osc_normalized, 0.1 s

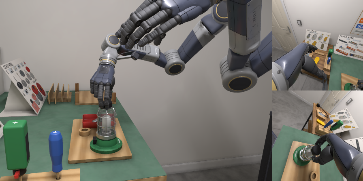R 531 -219 186, -1 -1 -100, 37 93 -1, 44, tips 15 17 124, 24 76 125, 7 76 126, -10 40 66, -21 39 59. L 500 105 423, 42 -47 -78, -80 -60 -7, 96, tips 15 12 123, 21 -106 124, 4 -106 125, -13 -107 122, -28 -104 102. Base. Camera 623 548 423, -25 -94 -23, -97 24 5

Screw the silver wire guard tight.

[0.001, 0.001, -0.005, 0.004, -0.004, 0.281, 0.29, 0.000, 0.000, 0.000, 0.000, -0.006, 0.000, 0.000, -0.006, 0.000, 0.000, 0.000, 0.000, 0.000, 0.000, 0.000, 0.000, 0.000, 0.000, 0.000, 0.000, 0.000, -1.00, 0.000, 0.000, 0.000, 0.000, 0.000, 0.000, 0.000, 0.000, 0.000, 0.000, 0.000, 0.000, 0.000, 0.000, 0.000, 0.000, 0.000, 0.000]
